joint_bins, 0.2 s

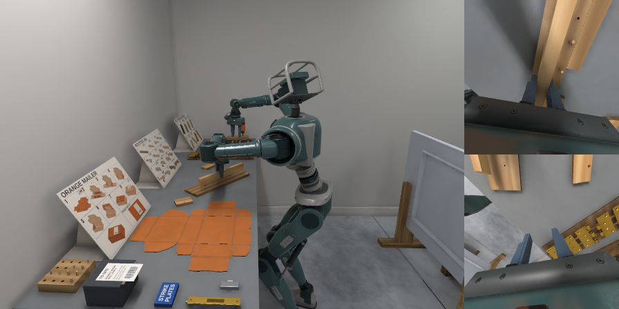R joints 130 50 -124 95 -66 87 134, 471 -290 218, 0 -1 -100, 99 -12 0, 40. L joints 86 25 -91 101 -94 88 -36, 433 56 70, 1 1 -100, 93 -37 1, 19. Torso joints 356. Base. Camera -249 1439 656, 38 -88 -29, -92 -39 -3

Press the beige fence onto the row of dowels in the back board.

128 128 128 128 128 128 128 92 128 119 129 109 129 128 118 1 128 128 128 128
